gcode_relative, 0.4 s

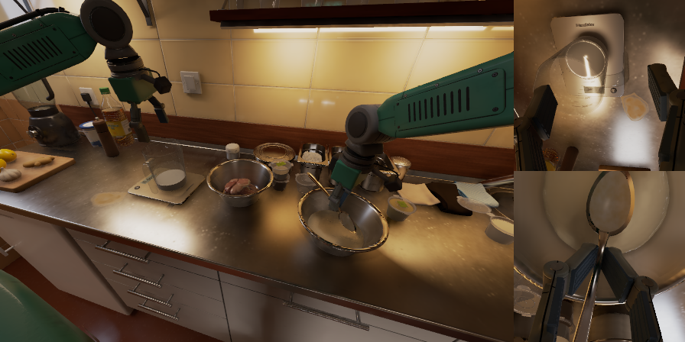R 543 61 104, 3 10 -99, -94 34 0, 7. L 402 514 263, 16 6 -99, -92 -34 -17, 80. Base. Head 30 33. Camera 120 50 448, 72 42 -55, 50 -87 0

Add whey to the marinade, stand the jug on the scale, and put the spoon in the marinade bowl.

T1 G91 G1 X0.3 Y-0.2 Z-34.4 A0.8 B-0.3 C0.0 S0.0
